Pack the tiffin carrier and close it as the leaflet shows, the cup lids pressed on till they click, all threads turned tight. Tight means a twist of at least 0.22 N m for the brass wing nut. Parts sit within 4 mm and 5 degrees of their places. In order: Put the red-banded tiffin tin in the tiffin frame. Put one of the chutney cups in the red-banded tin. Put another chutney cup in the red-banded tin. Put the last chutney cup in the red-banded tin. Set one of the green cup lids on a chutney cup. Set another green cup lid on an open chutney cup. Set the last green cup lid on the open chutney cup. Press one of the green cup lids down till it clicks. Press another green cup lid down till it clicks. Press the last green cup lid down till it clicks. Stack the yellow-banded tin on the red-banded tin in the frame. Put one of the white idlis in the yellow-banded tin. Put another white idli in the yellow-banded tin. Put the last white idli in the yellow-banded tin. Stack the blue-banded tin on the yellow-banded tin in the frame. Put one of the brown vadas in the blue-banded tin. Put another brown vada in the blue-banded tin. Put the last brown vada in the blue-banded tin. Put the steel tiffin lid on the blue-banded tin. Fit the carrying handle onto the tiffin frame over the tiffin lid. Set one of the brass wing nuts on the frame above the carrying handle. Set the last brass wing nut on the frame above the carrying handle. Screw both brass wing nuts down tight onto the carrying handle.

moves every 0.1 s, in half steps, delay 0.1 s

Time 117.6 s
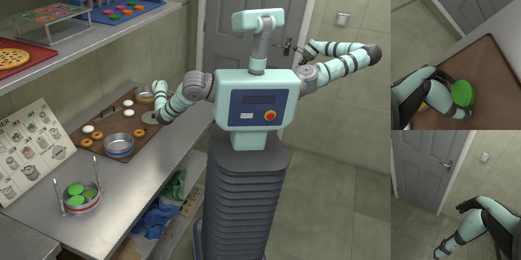C535 R650678666472594519557500582080t513490603i518589604m503590605e691622578 L458751673500600500508500400036t512493604i512425605m506463562e470709578

Lt501488500i501512500m500500497
Lm500500497
Lt500488499
Lm500500497
L500496498
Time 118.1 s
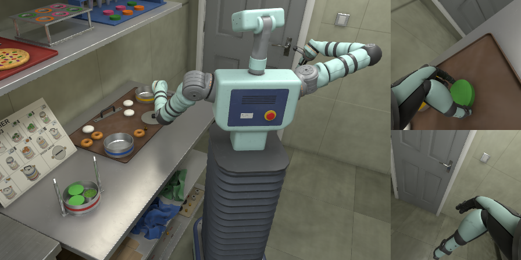C535 R650678666472594519557500582080t513490603i518589604m503590605e691622578 L458751673500600500508500400035t513492605i513426605m506463557e470709578

L500486498
L498470498m500500498
L498446494500498500500
L495426486
L483424465500498500500t501489499m500499498
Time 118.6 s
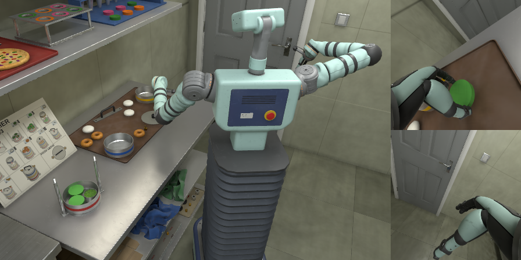C535 R650678666472594519557500582080t513490603i518589604m503590605e691622578 L458743672500600500509500400035t513492604i513426605m506463555e468708577

L471430442500496500500
L462446421e473508444
L454464405500498500500
L452476400500496500500
L452484398498496500500
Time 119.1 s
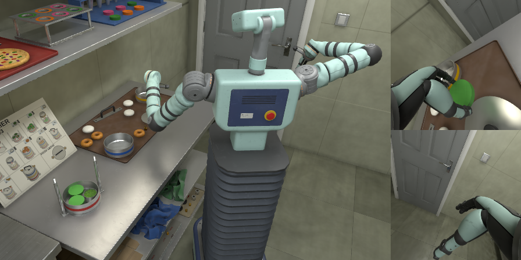C535 R650678666472594519557500582080t513490603i518589604m503590605e691622577 L448728653500600501512501401036t513492604i513426605m506462553e461709564

L454488397498496498500
L454492397498496498500e487498413
L452492398e493496412
L454492397500496500500e497490412
L454494397e501488412
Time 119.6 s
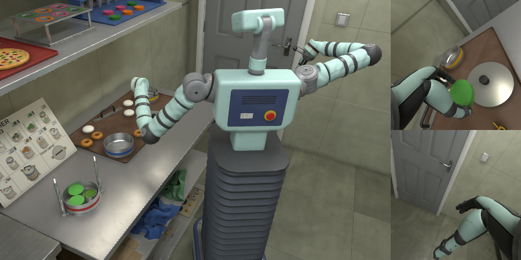C535 R650678666472594519557500582080t513490603i518589604m503590605e691622578 L435725625500600500516500401036t513492604i513426605m506462553e456709540

L452494398498496500500e505484415
L451494396498494500500e508482419
L452492398498494500500e514482425
L454492399500494500500e516482430
L454492397500494500500e519480434
